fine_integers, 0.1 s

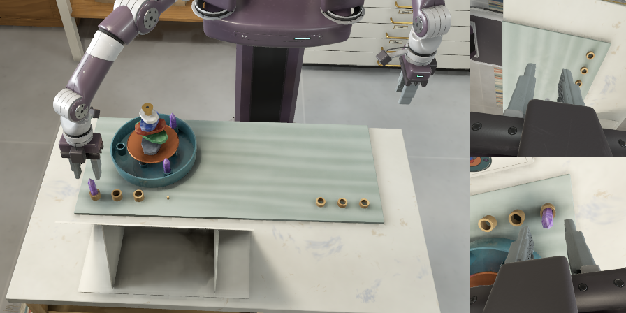R 547 -493 858, 13 -1 -99, -1 -100 0, 42. L 394 307 1032, -1 0 -100, 100 1 -1, 31. Base. Camera 1348 -105 1972, -62 -1 -79, -3 100 2
54686,-49317,85798,31291,-177,2113,4156,39423,30746,103175,-22037,-22265,155,3114,0,0,0

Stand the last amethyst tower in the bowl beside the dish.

54707,-49311,85755,31259,-179,2217,4156,39420,30759,103173,-22043,-22273,177,3114,-9,-5,2
